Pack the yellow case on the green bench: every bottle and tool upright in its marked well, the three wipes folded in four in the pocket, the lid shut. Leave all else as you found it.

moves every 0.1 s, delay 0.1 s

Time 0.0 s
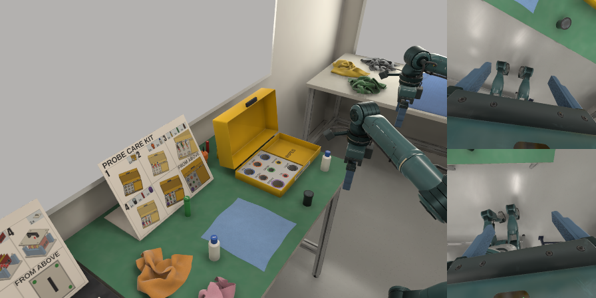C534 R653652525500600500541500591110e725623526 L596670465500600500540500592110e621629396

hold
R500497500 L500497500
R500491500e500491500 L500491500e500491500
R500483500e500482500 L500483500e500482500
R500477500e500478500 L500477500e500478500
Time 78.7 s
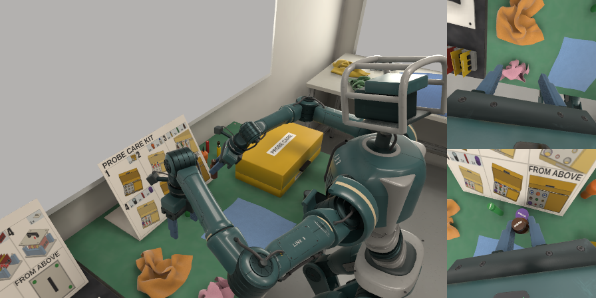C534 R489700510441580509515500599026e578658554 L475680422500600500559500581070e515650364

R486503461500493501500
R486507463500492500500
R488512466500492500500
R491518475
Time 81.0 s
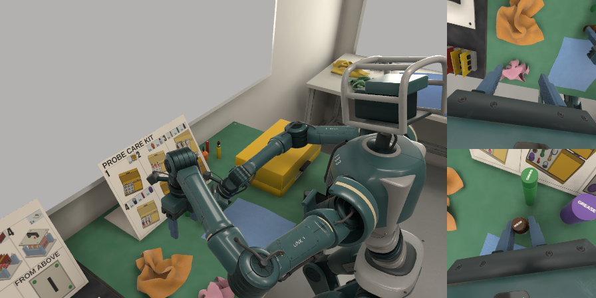C534 R481731489440580502503500600026e570675537 L475680422500600500559500580070e515650364

hold
hold
hold
hold
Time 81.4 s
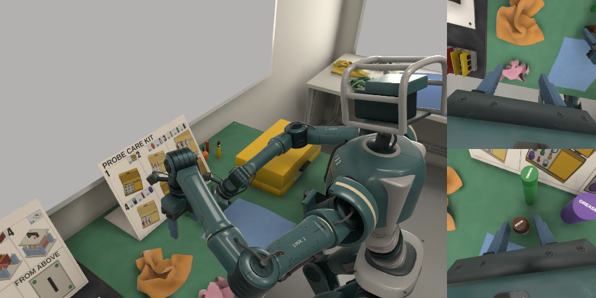C534 R481732489440580502503500600046e570676536 L475680422500600500559500581070e515650364

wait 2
R501496500
R501491500
R501487501
R502483501
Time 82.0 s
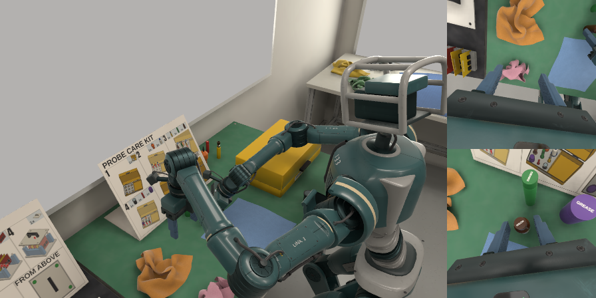C534 R481728489439580502503500600046e570674537 L475680422500600500559500581070e515650364

R503478500
R504474500
R504471500
R504471502
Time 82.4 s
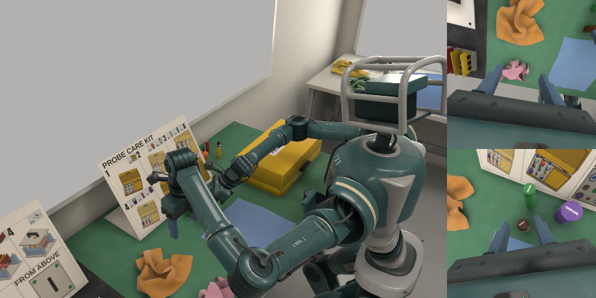C534 R483717489439580502503500600046e570667540 L475680422500600500559500581070e515650364

R504472509500501499500
R505475517500502498500
R506483526499503497500
R505491535499505496500
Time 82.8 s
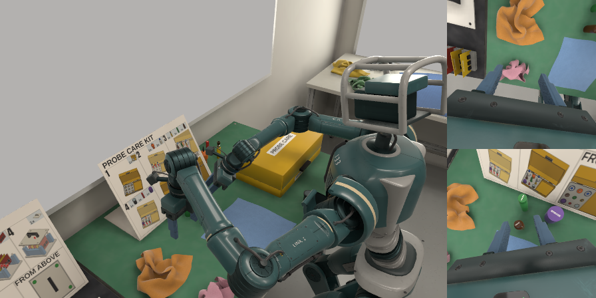C534 R485706496442581503505500600046e573661545 L475680421500600500559500581070e515650364

R505495539499505496500
R505498539499505497500
R505499539499505497500
R505498540500505496500e511502516
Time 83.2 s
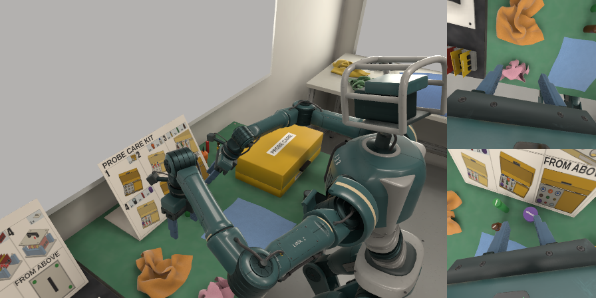C534 R488705514446584506513502599046e578660554 L475680422500600500559500581070e515650364

R505498540500505496500
R505499539499505496503
R505499540499505496500
R505498540499505496500
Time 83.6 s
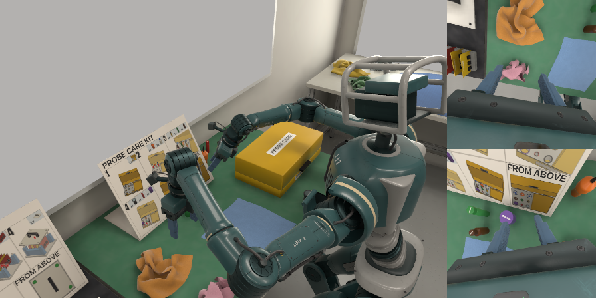C534 R490704532452587508520502598049e584660560 L475680422500600500559500581070e515650364

R505498538499504497500
R505498539500504497500
R505498539500505496500
R505498539499505496500
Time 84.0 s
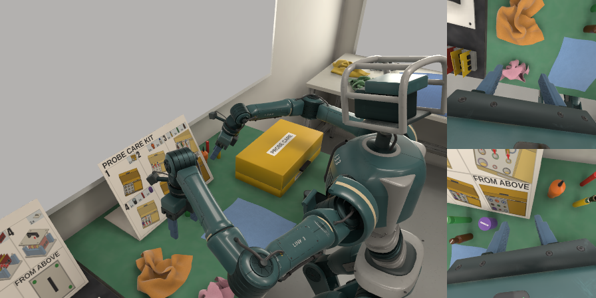C534 R493704549458590510527502596049e588659564 L475680422500600500559500581070e515650364

R505498540499505497500
R505498539499505497500
R505498539500505496500
R505498539500505496500
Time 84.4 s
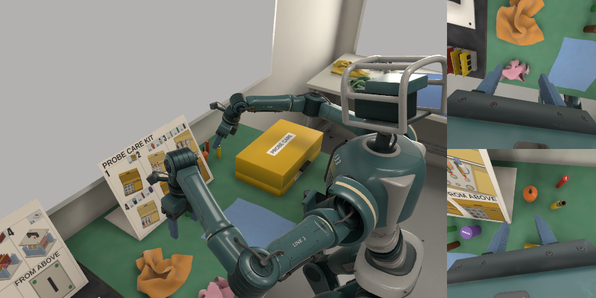C534 R496703566463592512534501594049e590658566 L475680422500600500559500581070e515650364

R505498539499505497500
R505499538499505497500
R504504534500504497500
R501510527500503497500
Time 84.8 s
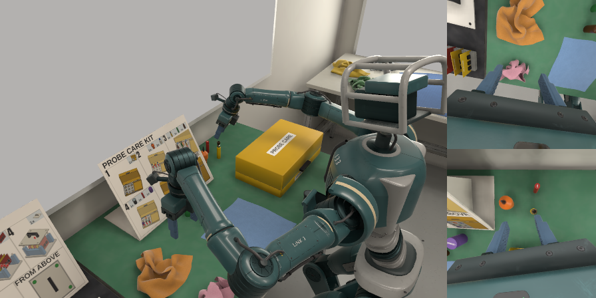C534 R498703583469594513540501592049e589658565 L475680422500600500559500581070e515650364

R499515517
R498518507
R498516503
R498513502
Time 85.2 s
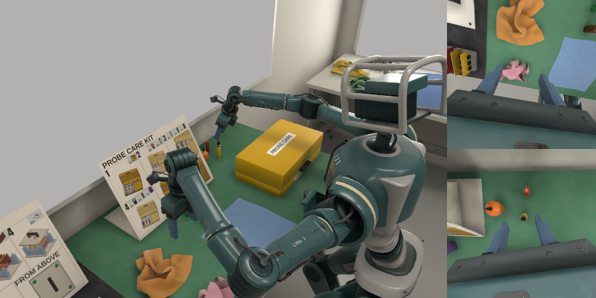C534 R498711588471595513542500591049e587661563 L475680422500600500559500581070e515650364

R498509500
R499505500
R500502500
hold
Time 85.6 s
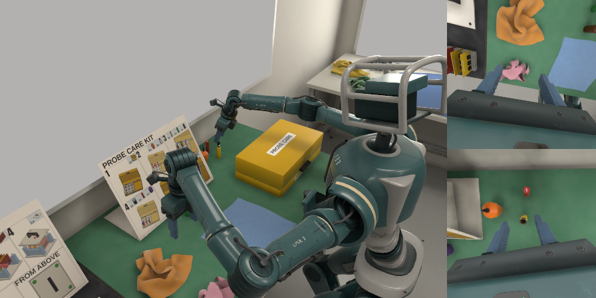C534 R497713588471595513542500591049e586662563 L475680422500600500559500581070e515650364

hold
R500501500
R500503500
R500505500
R500507500
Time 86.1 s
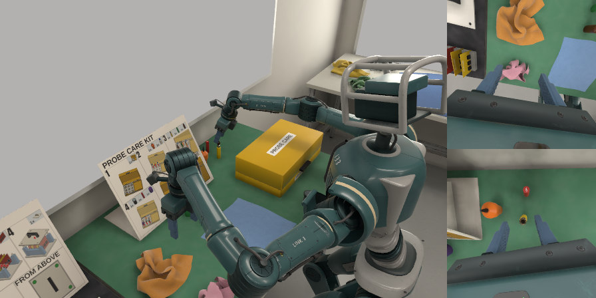C534 R497715588471595513542500591049e586663563 L475680422500600500559500581070e515650364

R500510500
R500512500
R500513501
R500514501500500500497
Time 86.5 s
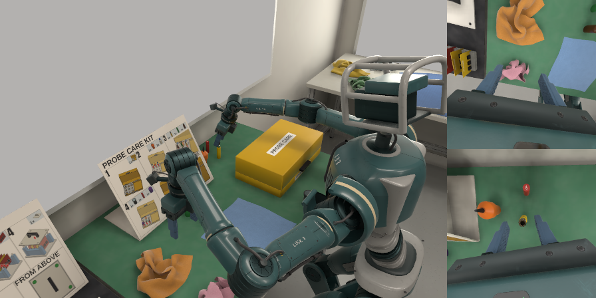C534 R497720588471595513542500591049e586665562 L475680422500600500559500581070e515650364

R500514500
R500513500500500500497
R500513500
R500513500500500500497
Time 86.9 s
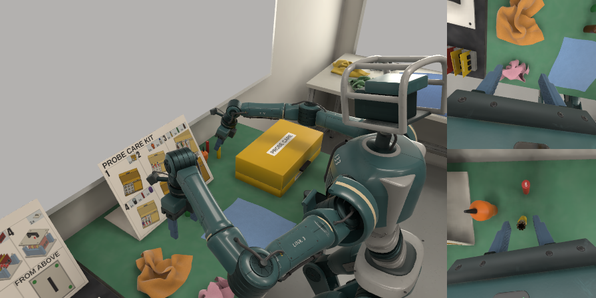C534 R498726588471595513542500591043e586668562 L475680422500600500559500581070e515650364

R499511500
R500508500500500500497
R500505500
R500503500
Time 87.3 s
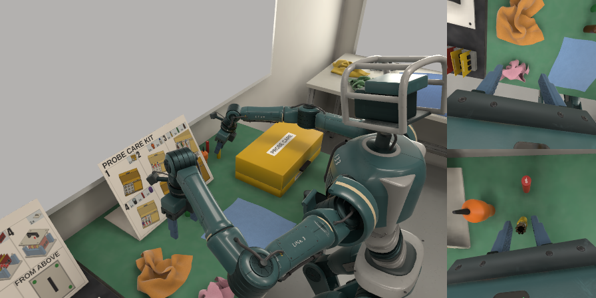C534 R498730588471595513542500591037e585670561 L475680422500600500559500581070e515650364

hold
hold
hold
R500500500500500501497
hold
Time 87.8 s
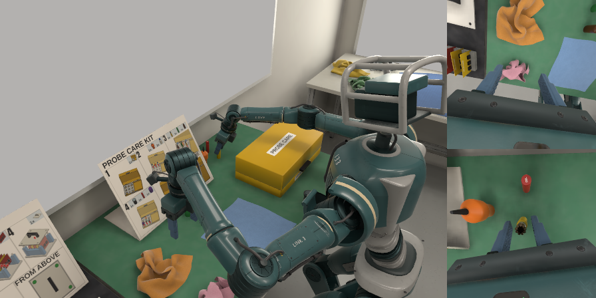C534 R497730588471595513542500591037e586670561 L475680422500600500559500581070e515650364

R500500501500500500497
hold
R500500500500500500497
hold
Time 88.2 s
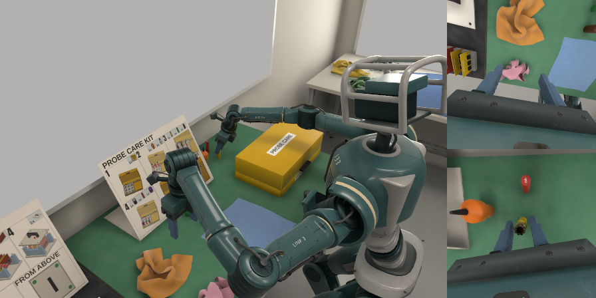C534 R497730588470595513542500591028e586670561 L475680422500600500559500581070e515650364

R500500500500500500497
hold
R500500500500500500497
hold
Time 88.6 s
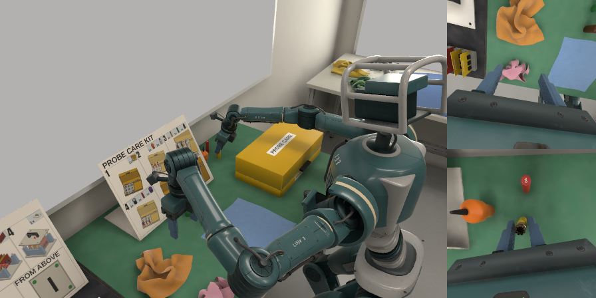C534 R497730588470595513542500591022e586670561 L475680422500600500559500581070e515650364

R500500500500500500497
hold
R500500500500500500497
hold
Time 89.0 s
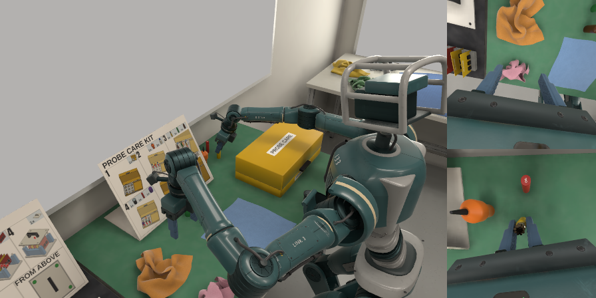C534 R497730588470595513542500591017e586670561 L475680422500600500559500581070e515650364

R500500500500500500497
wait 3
R500497500
R500494499
R501489499
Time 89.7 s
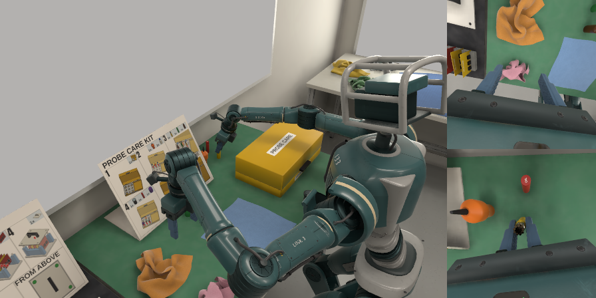C534 R497729588470595513542500591017e586669562 L475680422500600500559500581070e515650364

R502484499
R502478499
R502474499
R502472499
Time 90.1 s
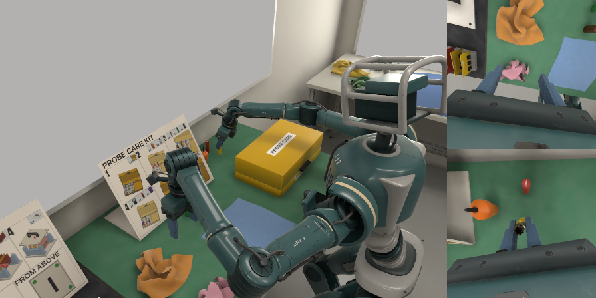C534 R498721587470594513542500591017e588665564 L475680422500600500559500581070e515650364

R502470499
R502470497
R503471496
R503472492
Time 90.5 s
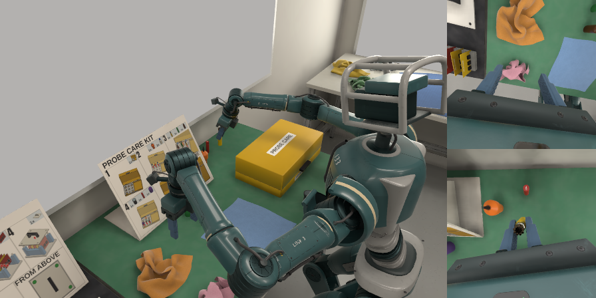C534 R499708587470594513542500591017e589659565 L475680422500600500559500581070e515650364

R503475486
R504481476500501499500
R504486468
R504493464
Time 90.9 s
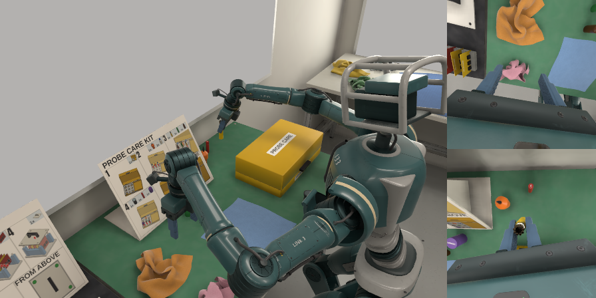C534 R500698578471595514542500591017e590654566 L475680422500600500559500581070e515650364

R504499462500501500500
R504501462
R504501461
R503502461
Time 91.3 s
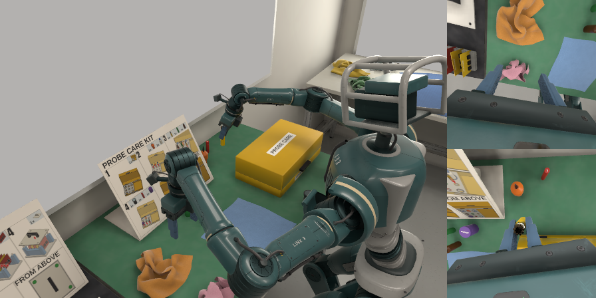C534 R501696562471595514543500590017e590653566 L475680422500600500559500581070e515650364

R502502461
R502502462500501500500
R502502462
R501503461
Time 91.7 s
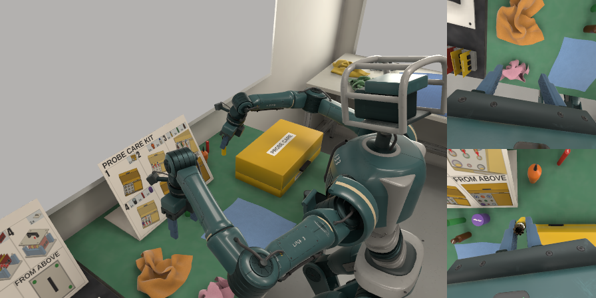C534 R502697544471594515544500590017e587653563 L475680422500600500559500581070e515650364

R500503461
R500503462
R500505463e487503485
R500511465499501500500e487508485
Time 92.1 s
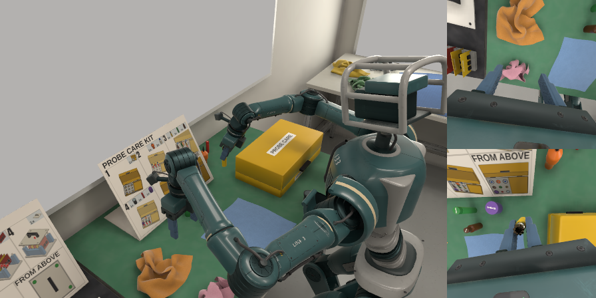C534 R502698527471595515544500590017e581653556 L475680422500600500559500581070e515650364

R500516469
R500520478
R500523487
R500525494
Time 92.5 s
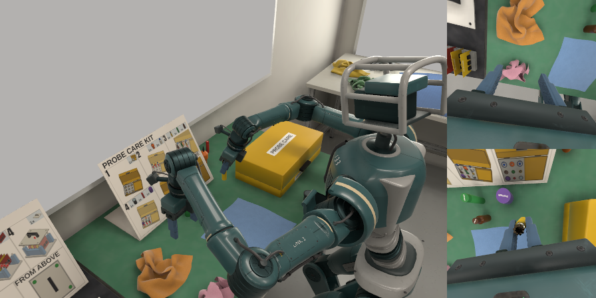C534 R502706515471595514545500589017e577658552 L475680421500600500559500581070e515650364

R500525498
R500526499
R500525500
R500525500
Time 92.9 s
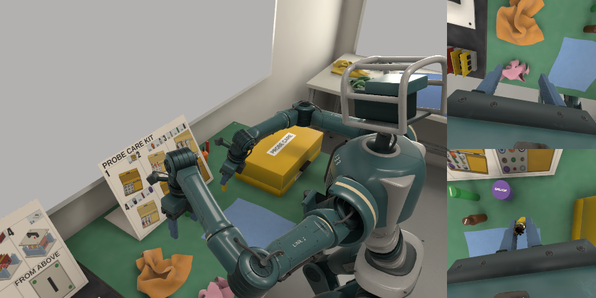C534 R502717514471595514545500589017e577663552 L475680422500600500559500581070e515650364

R500524500
R500519500
R500512500
R500507500
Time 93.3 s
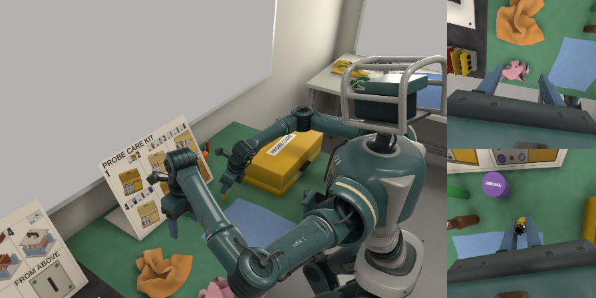C534 R502727514471595514545500589017e577668551 L475680422500600500559500581070e515650364

R500505500
R500504500
R500503500
R500502500
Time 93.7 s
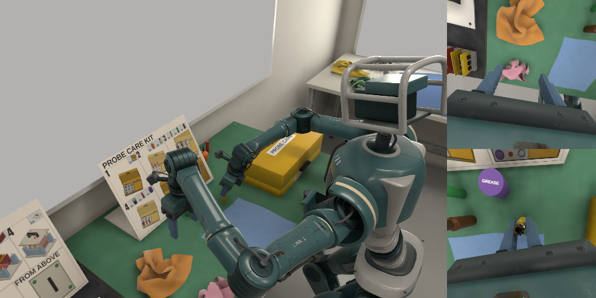C534 R502729514471595515545500589017e577668551 L475680422500600500559500581070e515650364

R500502500
hold
hold
R500501500500500500521
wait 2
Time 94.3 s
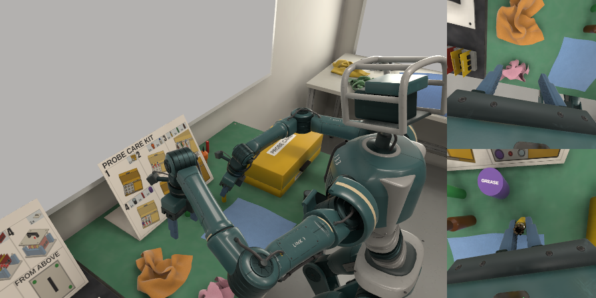C534 R502729514471595515545500589023e577669551 L475680422500600500559500581070e515650364

hold
hold
hold
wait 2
R500496500
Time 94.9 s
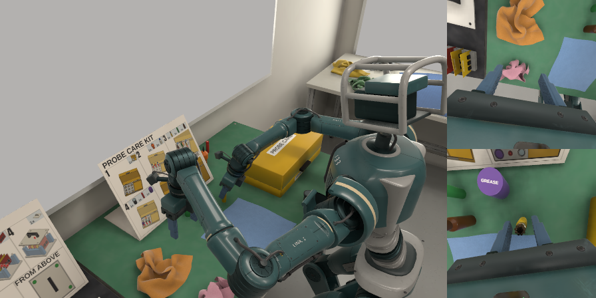C534 R502729514471595515545500589038e577669551 L475680422500600500559500581070e515650364

R500493500
R501488500
R501484500
R501478500
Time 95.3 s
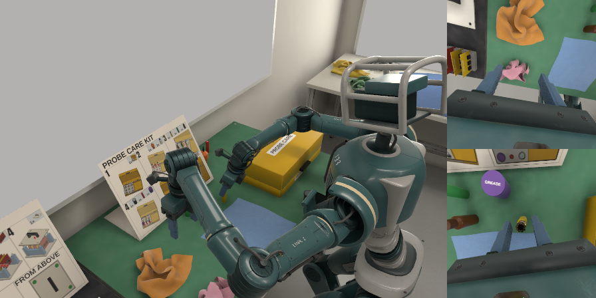C534 R502724514471595515545500589038e577666552 L475680422500600500559500581070e515650364

R502474499
R502472500
R502472501
R500471508501500501500
